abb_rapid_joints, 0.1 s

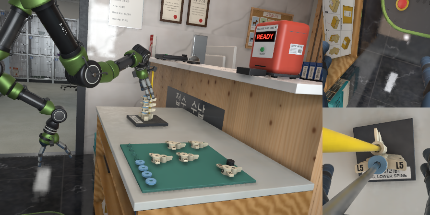R joints -36 30 80 29 -67 118, 611 205 907, 36 14 -92, 2 -99 -14, 126, tips 0 -73 146, 12 74 147, -12 73 147. L joints 4 -33 92 0 -85 0, 165 227 548, 24 2 -97, -97 -7 -24, 126, tips 0 75 145, 12 -74 147, -12 -74 147. Torso joints 583. Base. Camera 172 -1076 1118, 38 90 -21, 93 -36 9
T_ROB_R: MoveAbsJ [-35.8,30.1,80.2,29.0,-66.7,117.6], vmax, fine, tool0;
T_ROB_R: g_MoveTo 126.1;
T_ROB_R: Set_thumb [0.0,-73.3,146.0];
T_ROB_R: Set_index [11.5,73.6,146.8];
T_ROB_R: Set_middle [-11.5,73.4,146.6];
T_ROB_L: MoveAbsJ [3.9,-33.4,92.2,0.2,-84.7,0.4], vmax, fine, tool0;
T_ROB_L: g_MoveTo 126.1;
T_ROB_L: Set_thumb [0.0,75.2,145.4];
T_ROB_L: Set_index [11.5,-74.1,146.5];
T_ROB_L: Set_middle [-11.5,-74.1,146.5];
Set_torso [583.3];
Set_base [0.0,0.0,0.0];

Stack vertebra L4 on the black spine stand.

T_ROB_R: MoveAbsJ [-36.2,29.4,81.8,28.6,-67.4,118.4], vmax, fine, tool0;
T_ROB_R: g_MoveTo 125.5;
T_ROB_R: Set_thumb [0.0,-75.0,145.2];
T_ROB_R: Set_index [11.5,73.0,146.8];
T_ROB_R: Set_middle [-11.5,73.5,146.5];
